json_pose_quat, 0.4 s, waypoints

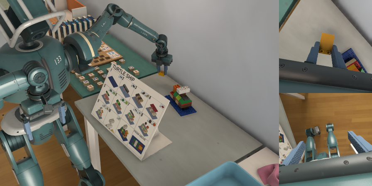R 330 -124 1112, 0 0 -100, 0 -100 0, 110. L 67 732 866, -5 15 -99, 94 33 0, 31. Base. Camera 1105 -446 1795, -59 57 -57, 69 73 1
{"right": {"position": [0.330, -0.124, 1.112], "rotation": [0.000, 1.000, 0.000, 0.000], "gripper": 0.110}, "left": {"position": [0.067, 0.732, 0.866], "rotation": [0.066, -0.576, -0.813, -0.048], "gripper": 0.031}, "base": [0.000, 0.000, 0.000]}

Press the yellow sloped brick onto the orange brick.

{"left": {"position": [0.150, 0.713, 0.906], "rotation": [0.072, -0.369, -0.926, -0.031], "gripper": 0.018}}
